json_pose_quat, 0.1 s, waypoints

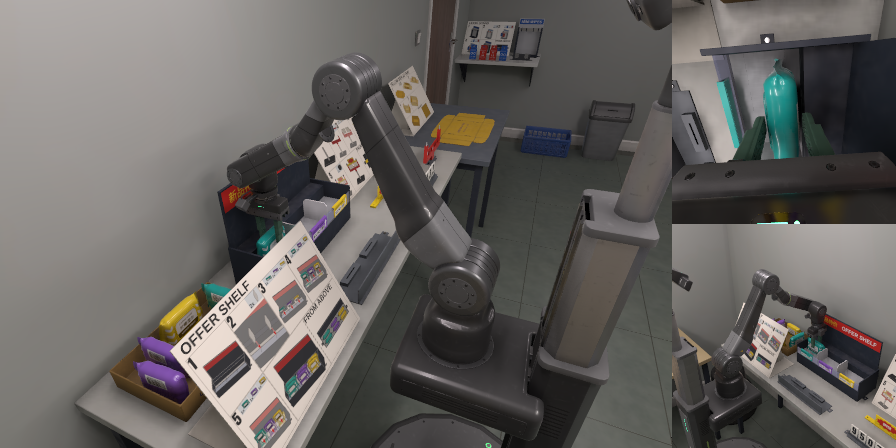R 595 -98 139, 0 0 -100, 100 0 0, 42. Base. Camera 4 684 784, 37 -75 -54, -91 -42 -4
{"arm": {"position": [0.595, -0.098, 0.139], "rotation": [0.002, -0.708, -0.706, 0.000], "gripper": 0.042}, "base": [0.000, 0.000, 0.000]}

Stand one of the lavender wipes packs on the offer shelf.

{"arm": {"position": [0.595, -0.097, 0.140], "rotation": [0.001, -0.712, -0.702, -0.002]}, "base": [0.001, 0.000, 0.000]}
